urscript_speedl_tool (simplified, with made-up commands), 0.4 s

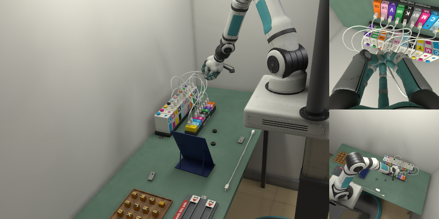R 168 695 1629, -38 81 44, -91 -24 -33, 5, tips 0 -9 142, 12 -4 148, 9 7 143, -9 7 143, -12 -4 148. Base. Camera 1775, -5 48 88, 99 10 0

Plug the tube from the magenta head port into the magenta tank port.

speedl(in_tool([0.039, 0.107, 0.015, -0.23, -0.07, 0.64]), a=5)
rq_move(255)
set_thumb([0.000, 0.000, 0.000])
set_index([0.000, 0.000, 0.000])
set_middle([0.000, 0.000, 0.000])
set_ring([0.000, 0.000, 0.000])
set_little([0.000, 0.000, 0.000])
set_base([0.000, 0.000, 0.000])
